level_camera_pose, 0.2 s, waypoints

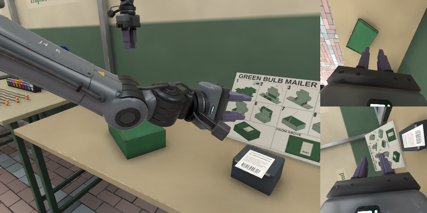R 189 177 436, 89 21 40, -21 98 -5, 36. L -131 61 885, 0 100 0, 61 0 79, 26. Base. Camera 458, -1 37 93, 100 3 0
R547544359589521540479598495036 L467515471500600500561500579026 B500500500

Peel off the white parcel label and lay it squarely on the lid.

R550544357589521541481598491036 L467514471500600500562500578026
